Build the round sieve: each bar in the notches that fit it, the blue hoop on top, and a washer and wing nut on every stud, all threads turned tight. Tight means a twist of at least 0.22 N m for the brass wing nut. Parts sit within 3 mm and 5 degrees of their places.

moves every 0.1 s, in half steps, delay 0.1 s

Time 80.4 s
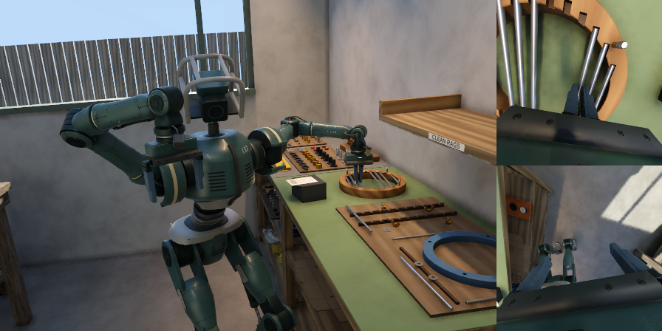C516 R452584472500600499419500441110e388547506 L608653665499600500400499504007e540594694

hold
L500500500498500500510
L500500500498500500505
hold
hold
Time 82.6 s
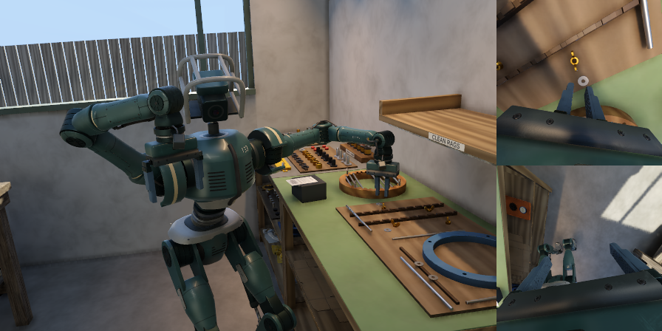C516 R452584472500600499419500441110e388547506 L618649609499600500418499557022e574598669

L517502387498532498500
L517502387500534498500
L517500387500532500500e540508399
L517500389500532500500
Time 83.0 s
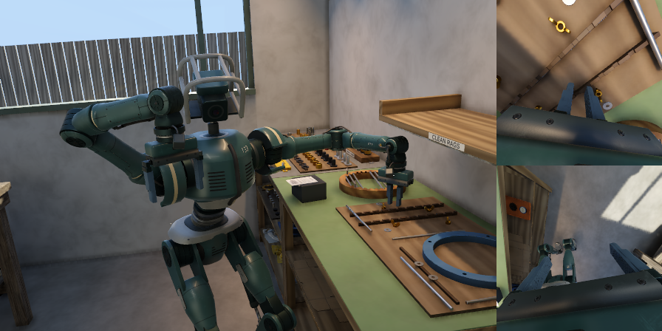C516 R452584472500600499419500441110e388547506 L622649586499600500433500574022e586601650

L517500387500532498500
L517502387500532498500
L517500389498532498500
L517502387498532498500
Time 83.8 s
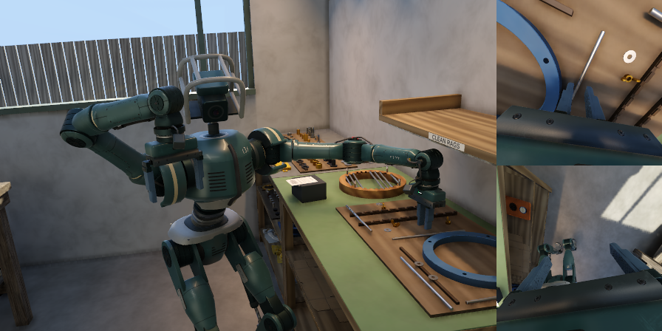C516 R452584472500600499419500441110e388547506 L630649540499600500473499596022e589602602

L509500453500514498500
L507502480
L504500494
hold
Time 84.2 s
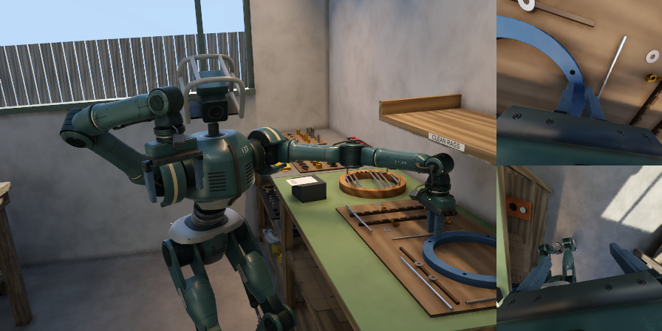C516 R452584472500600499419500441110e388547506 L631649529500600501484499599022e583600586

hold
hold
B505497500
B515492500
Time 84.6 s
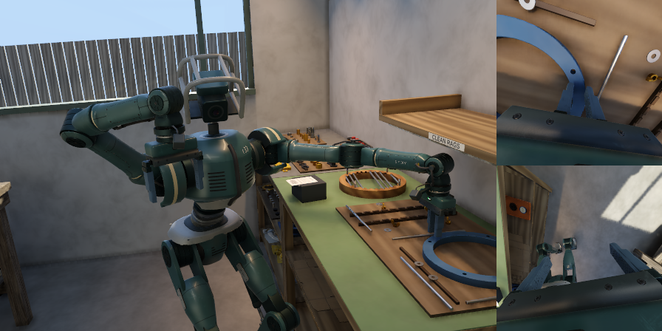C516 R452584472500600499419500441110e388547506 L632649529500600500483500599022e583600586

B527485500
B537479500
B545474500
B552470501
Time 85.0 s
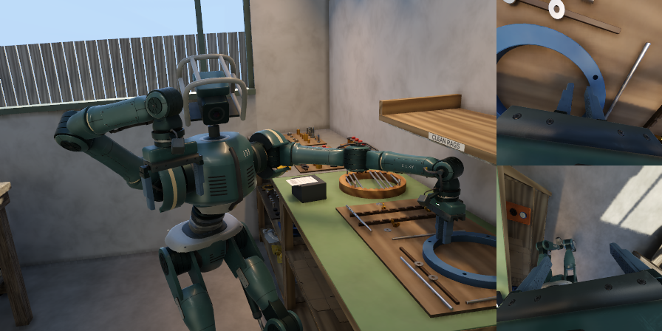C516 R454584459500600499419500441110e389548496 L633649516500600500483500599022e585600575

B557468501
B559467501
B559467500
B556468500
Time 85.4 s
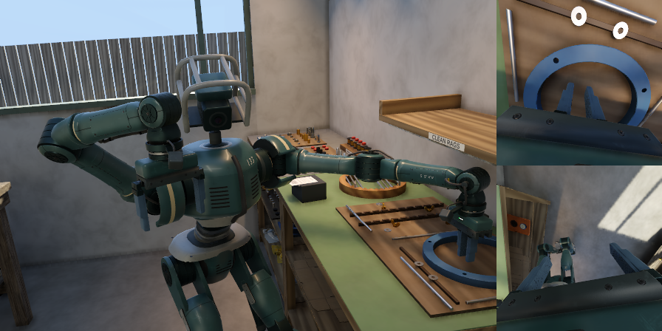C516 R457584432500600499419500441110e392548470 L637649489500600500483500599022e588600550

L500500500 B552471500
B545475501
B537479501
B528484500
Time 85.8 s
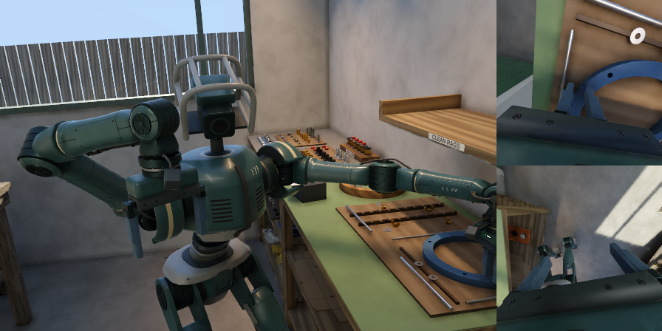C516 R461584408500600499419500441110e396548445 L640649466500600500483500599022e591600525

B516491500
B506496500
hold
hold
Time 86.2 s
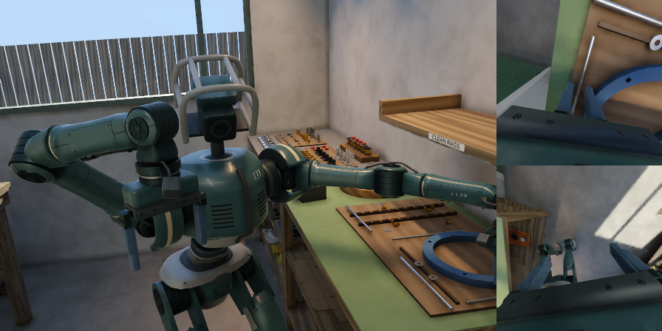C516 R461584401500600499419500441110e397548435 L641649459500600500483500599022e592600515

hold
hold
hold
L500500502
L500500504500502500500
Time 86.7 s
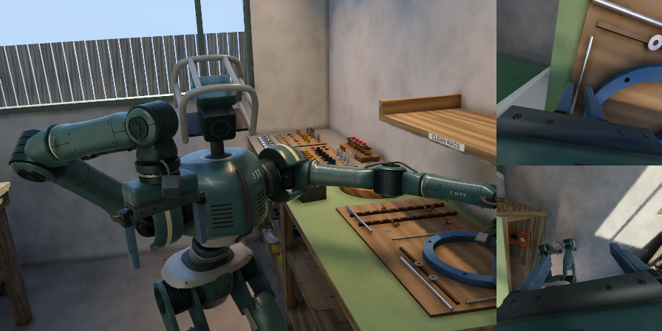C516 R461584401500600499419500441110e396547436 L640649459500600500483500599022e592600516

hold
hold
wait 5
L500500502
hold
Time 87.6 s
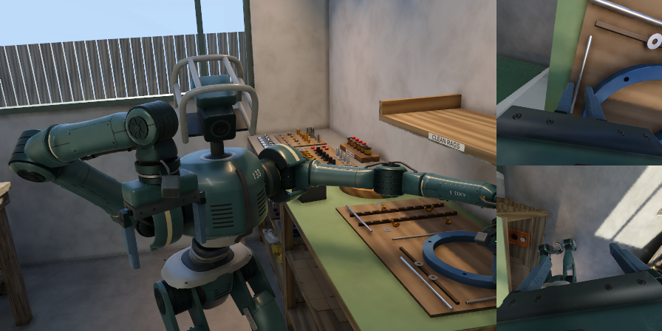C516 R461584401500600499419500441110e396548435 L640649460500600500484500599022e592600516

hold
hold
L498514498
L498528498
L498534498
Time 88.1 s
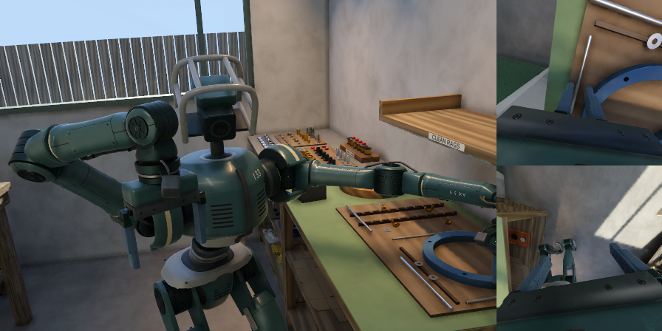C516 R461584401500600499419500441110e397548435 L640650460500600500484500599022e592600517

L500530500
L500526500
L500522500
L500514500
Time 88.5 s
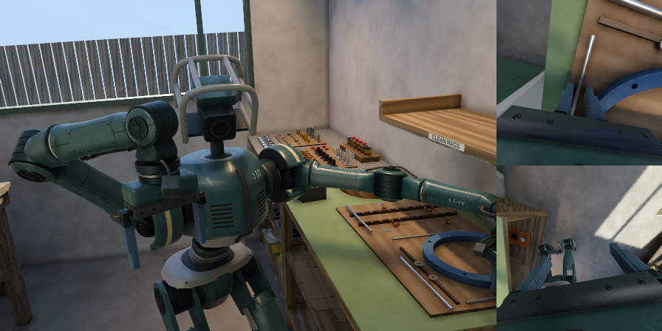C516 R461584401500600499419500441110e397548435 L640656460500600500484500599022e592603517

hold
hold
L500504500500500500478
hold
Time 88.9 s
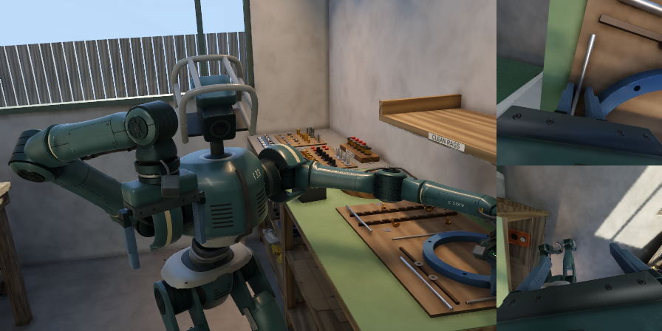C516 R461584401500600499419500441110e397547435 L640658460500600500484500599022e592604517

hold
hold
hold
hold
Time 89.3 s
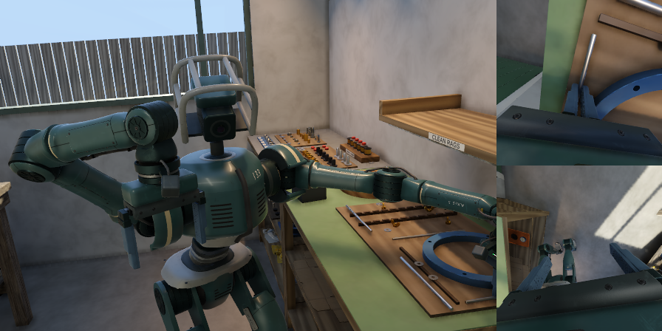C516 R461584401500600499419500441110e396548435 L640658460500600500484500599007e592604517

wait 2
L500484500
L500462504498498500500
L498452526498492500500
L493458553500484500500
L491476583502476500500
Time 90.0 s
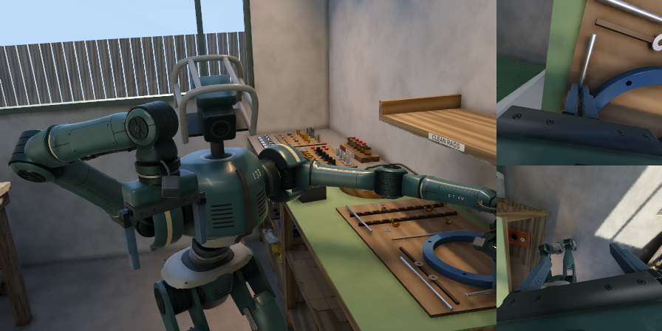C516 R461584401500600499419500441110e397548435 L640652461500600500482500598007e594602521

L486490601502470502500
L485498615502468502500
L485500613500468502500
L485498615500468502500
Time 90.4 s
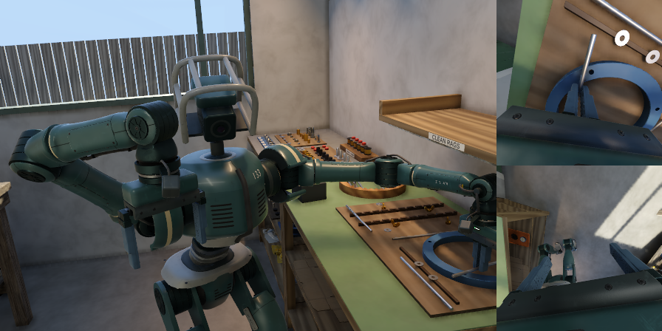C516 R461584401500600499419500441110e397548435 L637649481501600501463499593007e600602545

L485500613502468502500
L485500615502468500500
L485498613502468500500
L485498615502468500500
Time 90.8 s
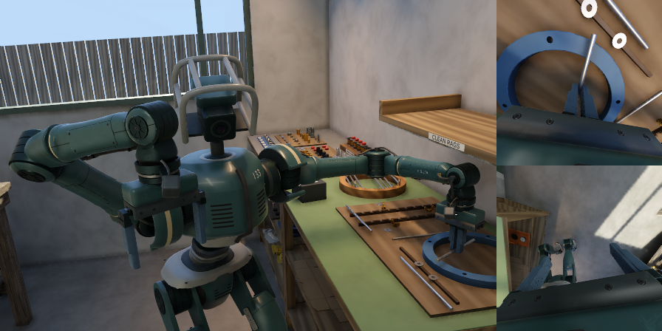C516 R461584401500600499419500441110e397548435 L634649504501600501443499582007e598602569

L485498613502468502500
L487500613502468500500
L487500613502468500500
L486500605502470500500
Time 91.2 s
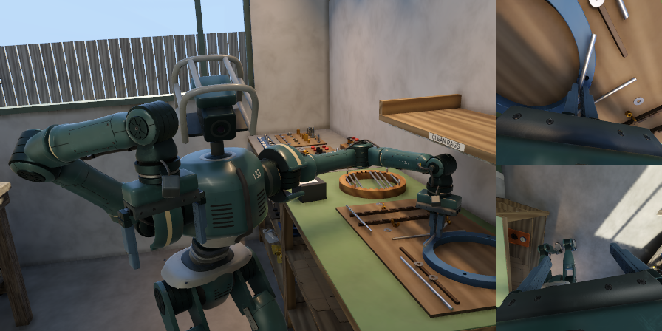C516 R461584401500600499419500441110e397548435 L630648528501600502425499566007e589600589

L488500595502472500500
L490500571500480500500
L495502546500488500500
L497502522500494500500
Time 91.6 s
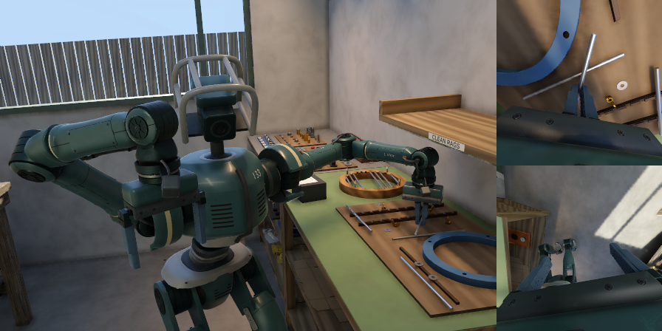C516 R461584401500600499419500441110e397548435 L627649547500600503414499551007e579597603

hold
hold
L500498500
B499501500
B494503500
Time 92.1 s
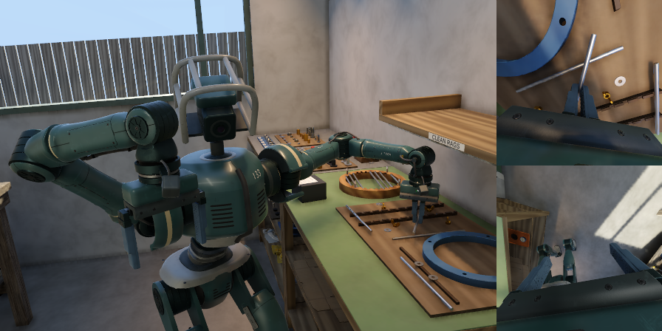C516 R461584401500600499419500441110e397548435 L627649550500600503413499548007e577596605

B484509500
L500500502 B473515500
B462522500
B453526500
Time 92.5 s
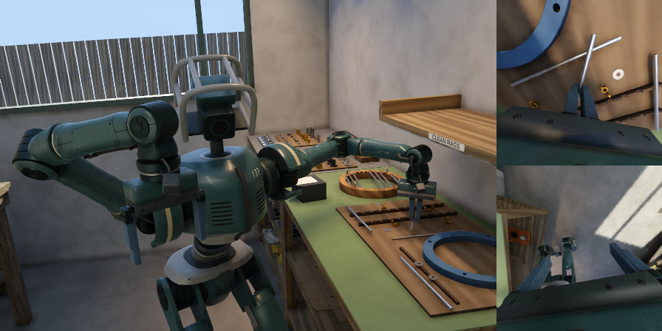C516 R460584407500600499419500441110e396548442 L626649557500600503413499549007e577596611

B446530500
B443532500
B442533500
B442533500
